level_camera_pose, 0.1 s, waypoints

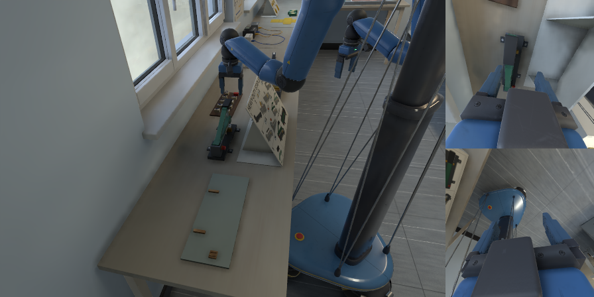R 528 516 1198, 0 100 0, 81 0 59, 94. L 7 536 1108, 0 100 1, 97 1 -24, 70. Base. Camera 1501, -4 61 79, 100 6 0
R632629550500600500581500559094 L502634527500600501597501476070 B500500500

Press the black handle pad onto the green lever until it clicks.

L505630524500600501597500476070
